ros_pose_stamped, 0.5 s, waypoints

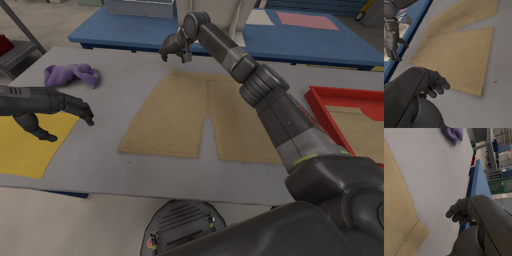R 763 -142 83, 43 -20 -88, 42 91 0, 70, tips 15 6 125, 21 90 125, 4 90 125, -12 90 122, -28 92 108. L 407 205 152, 0 0 -100, -37 93 0, 69, tips 15 -6 125, 21 -91 126, 4 -90 125, -12 -90 121, -28 -92 108. Base. Head -17 49. Camera 142 -22 459, 51 -20 -84, -29 -96 5
right_pose: {position: {x: 0.7628, y: -0.1425, z: 0.0827}, orientation: {x: 0.211, y: 0.947, z: -0.054, w: 0.237}}
right_gripper: {position: 0.0697}
right_thumb: {thumb_x: 0.0149, thumb_y: 0.0055, thumb_z: 0.1248}
right_index: {index_x: 0.0208, index_y: 0.0901, index_z: 0.1253}
right_middle: {middle_x: 0.0042, middle_y: 0.0904, middle_z: 0.1252}
right_ring: {ring_x: -0.0121, ring_y: 0.0899, ring_z: 0.1215}
right_little: {little_x: -0.0279, little_y: 0.0915, little_z: 0.1084}
left_pose: {position: {x: 0.4072, y: 0.2054, z: 0.1519}, orientation: {x: 0.186, y: -0.982, z: -0.002, w: 0.001}}
left_gripper: {position: 0.0694}
left_thumb: {thumb_x: 0.0149, thumb_y: -0.0062, thumb_z: 0.1248}
left_index: {index_x: 0.0208, index_y: -0.0912, index_z: 0.1257}
left_middle: {middle_x: 0.0042, middle_y: -0.0900, middle_z: 0.1252}
left_ring: {ring_x: -0.0121, ring_y: -0.0899, ring_z: 0.1214}
left_little: {little_x: -0.0278, little_y: -0.0915, little_z: 0.1084}
base: {forward: 0.0000, left: 0.0000, turn_left: 0.000}
head: {pan: -0.300, tilt: 0.849}

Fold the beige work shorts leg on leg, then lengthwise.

right_pose: {position: {x: 0.7664, y: -0.1425, z: 0.0702}, orientation: {x: 0.210, y: 0.947, z: -0.054, w: 0.237}}
right_gripper: {position: 0.0615}
right_thumb: {thumb_x: 0.0154, thumb_y: 0.0086, thumb_z: 0.1247}
right_index: {index_x: 0.0208, index_y: 0.0859, index_z: 0.1255}
right_middle: {middle_x: 0.0042, middle_y: 0.0849, middle_z: 0.1252}
right_ring: {ring_x: -0.0121, ring_y: 0.0856, ring_z: 0.1215}
right_little: {little_x: -0.0279, little_y: 0.0895, little_z: 0.1094}
left_pose: {position: {x: 0.4068, y: 0.1726, z: 0.1113}, orientation: {x: 0.040, y: -0.999, z: -0.002, w: 0.003}}
left_gripper: {position: 0.0607}
left_thumb: {thumb_x: 0.0149, thumb_y: -0.0081, thumb_z: 0.1248}
left_index: {index_x: 0.0208, index_y: -0.0853, index_z: 0.1257}
left_middle: {middle_x: 0.0043, middle_y: -0.0857, middle_z: 0.1252}
left_ring: {ring_x: -0.0121, ring_y: -0.0869, ring_z: 0.1214}
left_little: {little_x: -0.0279, little_y: -0.0877, little_z: 0.1087}
head: {pan: -0.302, tilt: 0.849}
